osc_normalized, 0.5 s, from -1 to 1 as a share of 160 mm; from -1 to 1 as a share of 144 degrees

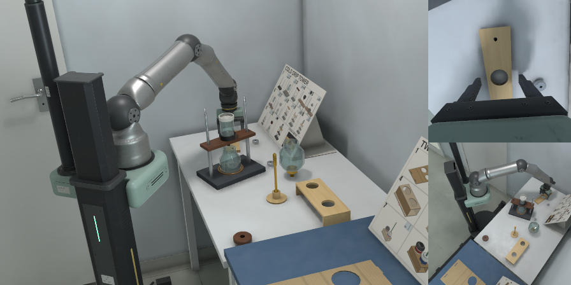R 672 -90 33, 0 0 -100, 41 -91 0, 84. Base. Camera -1237 -926 954, 82 40 -41, 40 -91 -9

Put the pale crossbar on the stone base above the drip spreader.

[0.002, 0.002, -0.101, 0.000, 0.000, 0.000, -0.52, 0.000, 0.000, 0.000]
